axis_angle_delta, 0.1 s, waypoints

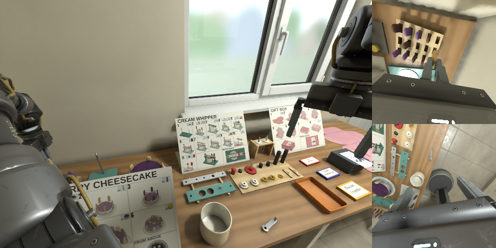R 527 1 1168, 0 0 -100, 0 -100 0, 110. L 107 859 903, 0 0 -100, 62 78 0, 11. Base. Camera 119 59 1358, 67 57 -47, 64 -77 0

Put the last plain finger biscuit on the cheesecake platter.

right position: 0.0 0.0 0.0
left position: 6.4 -8.8 0.8; rotation: -0.01 -0.04 1.00 6.9; gripper: 1.0
base: 0.0 0.0 0.0
